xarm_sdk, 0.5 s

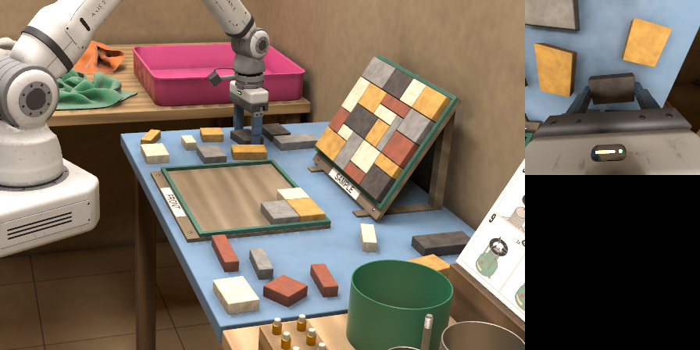R 646 24 18, 1 0 -100, 25 97 0, 76. Camera -619 -1353 661, 64 67 -37, 73 -68 5
arm.set_servo_cartesian([645.6, 24.2, 17.8, -180.0, 0.5, 165.7])
arm.set_gripper_position(589)

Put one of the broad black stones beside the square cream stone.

arm.set_servo_cartesian([629.4, -4.7, 68.3, -179.9, 0.4, 164.7])
arm.set_gripper_position(519)
